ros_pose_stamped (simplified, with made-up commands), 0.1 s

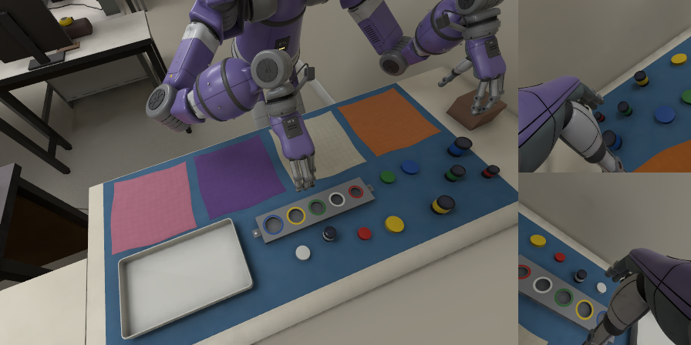R 514 -161 190, 0 0 -100, 100 0 0, 96, tips 15 -12 123, 21 106 124, 4 106 125, -13 107 122. L 494 309 199, 0 0 -100, -100 0 0, 96, tips 15 12 123, 21 -106 124, 4 -106 125, -13 -107 122. Base. Camera 801 -323 674, -53 12 -84, 35 93 -9
right_pose: {position: {x: 0.5142, y: -0.1612, z: 0.1897}, orientation: {x: -0.707, y: -0.707, z: 0.000, w: 0.001}}
right_gripper: {position: 0.0960}
right_thumb: {thumb_x: 0.0149, thumb_y: -0.0120, thumb_z: 0.1231}
right_index: {index_x: 0.0211, index_y: 0.1056, index_z: 0.1242}
right_middle: {middle_x: 0.0039, middle_y: 0.1063, middle_z: 0.1253}
right_ring: {ring_x: -0.0126, ring_y: 0.1067, ring_z: 0.1216}
left_pose: {position: {x: 0.4936, y: 0.3093, z: 0.1987}, orientation: {x: 0.707, y: -0.707, z: -0.001, w: 0.000}}
left_gripper: {position: 0.0960}
left_thumb: {thumb_x: 0.0150, thumb_y: 0.0120, thumb_z: 0.1231}
left_index: {index_x: 0.0211, index_y: -0.1057, index_z: 0.1242}
left_middle: {middle_x: 0.0040, middle_y: -0.1062, middle_z: 0.1253}
left_ring: {ring_x: -0.0126, ring_y: -0.1069, ring_z: 0.1215}
base: {forward: 0.0000, left: 0.0000, turn_left: 0.000}

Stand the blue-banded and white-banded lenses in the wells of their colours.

right_pose: {position: {x: 0.5125, y: -0.1601, z: 0.1908}, orientation: {x: -0.707, y: -0.707, z: 0.000, w: 0.000}}
left_pose: {position: {x: 0.4919, y: 0.3105, z: 0.1992}, orientation: {x: 0.707, y: -0.707, z: 0.000, w: 0.000}}
base: {forward: 0.0150, left: -0.0142, turn_left: 0.013}
